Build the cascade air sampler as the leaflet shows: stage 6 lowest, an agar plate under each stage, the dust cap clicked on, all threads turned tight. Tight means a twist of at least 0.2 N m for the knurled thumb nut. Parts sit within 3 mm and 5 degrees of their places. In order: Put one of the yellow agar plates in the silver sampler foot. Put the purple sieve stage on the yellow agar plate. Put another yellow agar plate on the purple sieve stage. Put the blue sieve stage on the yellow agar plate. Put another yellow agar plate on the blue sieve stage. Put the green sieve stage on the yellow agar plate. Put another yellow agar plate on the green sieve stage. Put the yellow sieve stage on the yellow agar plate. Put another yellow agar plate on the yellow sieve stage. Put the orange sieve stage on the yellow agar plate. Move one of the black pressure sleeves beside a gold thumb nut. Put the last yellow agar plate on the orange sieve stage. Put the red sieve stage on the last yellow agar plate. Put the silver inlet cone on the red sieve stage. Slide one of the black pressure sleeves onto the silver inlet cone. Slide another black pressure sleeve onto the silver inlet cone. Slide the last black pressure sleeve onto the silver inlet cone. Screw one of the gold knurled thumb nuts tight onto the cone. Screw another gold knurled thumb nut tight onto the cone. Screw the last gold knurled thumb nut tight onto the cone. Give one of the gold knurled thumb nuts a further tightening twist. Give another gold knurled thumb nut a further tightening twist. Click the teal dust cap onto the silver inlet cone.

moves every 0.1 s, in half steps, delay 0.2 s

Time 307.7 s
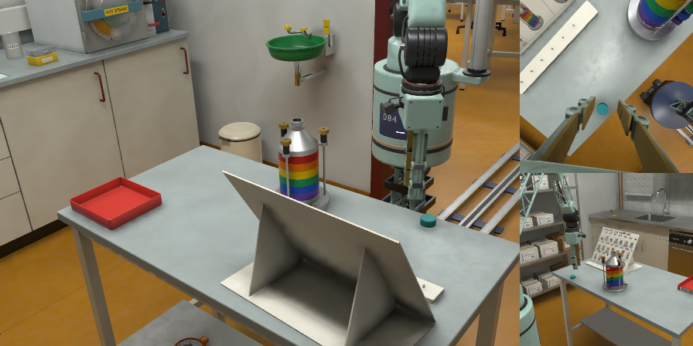C526 R586661554498600501506499600058e598475616

R518536495497496497503
R504518499
hold
hold
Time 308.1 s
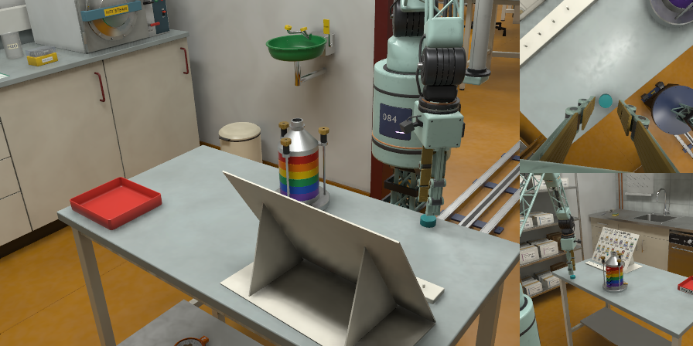C526 R593670552499600501499499600061e604482609

R498498501499500498500
hold
hold
hold
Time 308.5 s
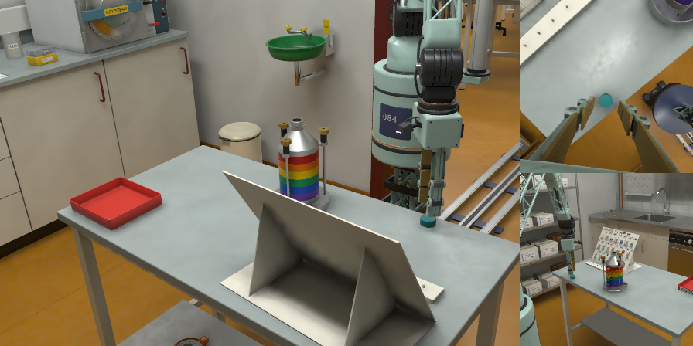C526 R593670552500600500499500600061e603483609

R501514497
R501528497
R501538497
R500536500
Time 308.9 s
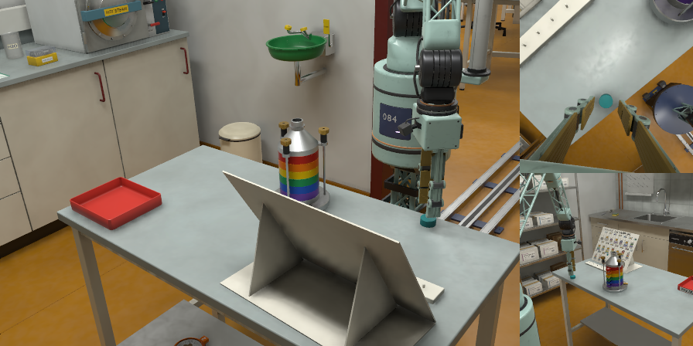C526 R593672552500600500499500600061e603483608

R500530500
R500522500500500500469
R500508500
hold
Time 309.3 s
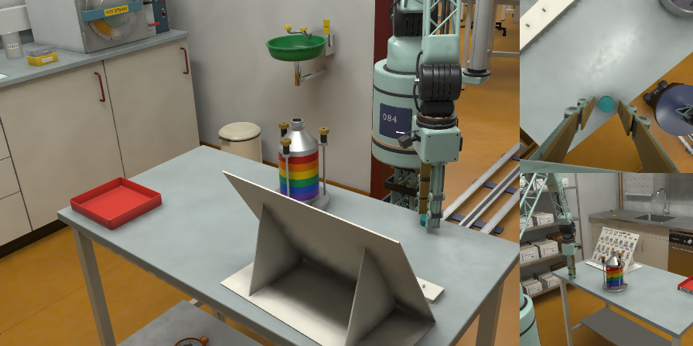C526 R593679552500600500499500600061e602488604

hold
hold
hold
hold
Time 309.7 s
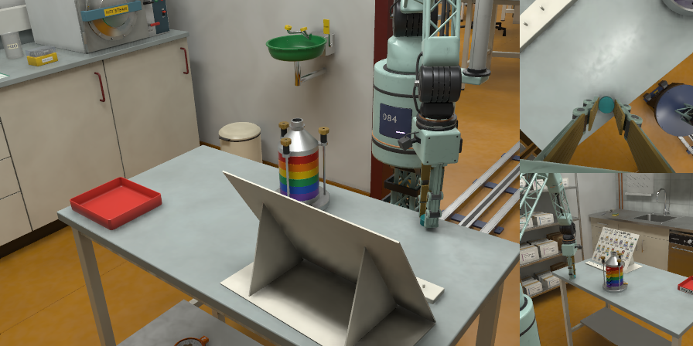C526 R593680552500600500499500600038e602489603

hold
R500484500
R500466500
R497444503
R488430507
R463414516
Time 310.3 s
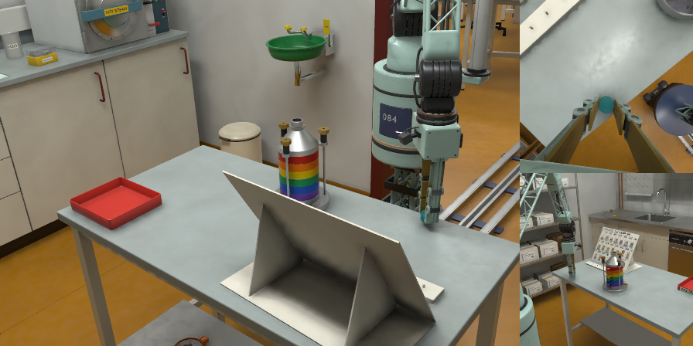C526 R593675552500600500499500600038e602487605

R441402525
R425400533
R420402537
R418404538
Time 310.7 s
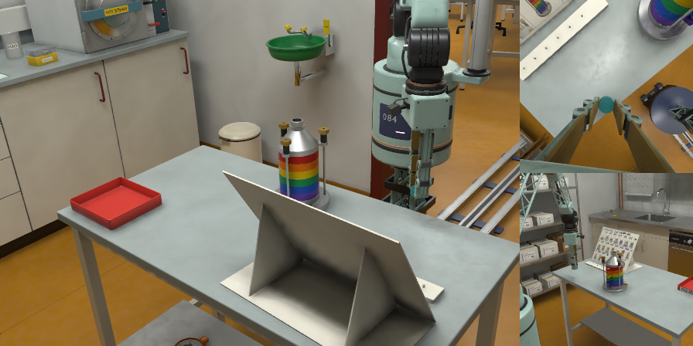C526 R585657556500600499499501600038e600475617

R418404538
R416404538
R414404539
R409412541
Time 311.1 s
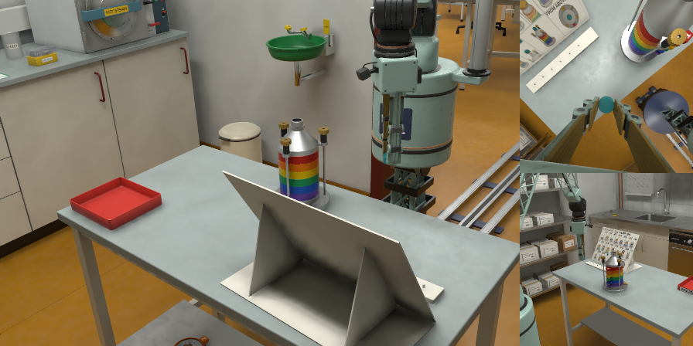C526 R568637563501600499499501600038e592463633

R403424543
R394442547
R387458552
R380476554
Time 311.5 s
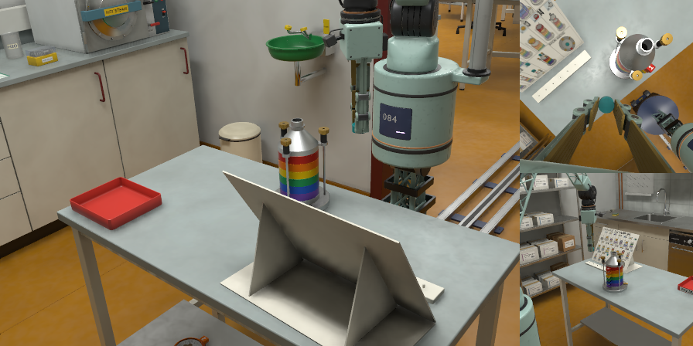C526 R550620572501600499499501600038e587454648

R381492554
R394500547
R411502541
R438502528
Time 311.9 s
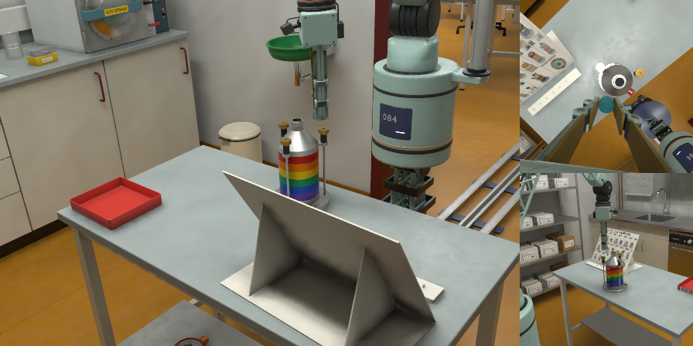C526 R526615583502600499499501600038e576453657

R460502518
R481502507
hold
hold
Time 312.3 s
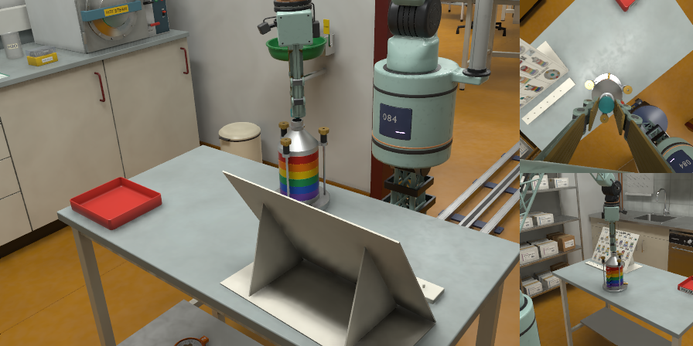C526 R515615588501600500499500600038e569454659

hold
R500510500
R500520500
R500524500
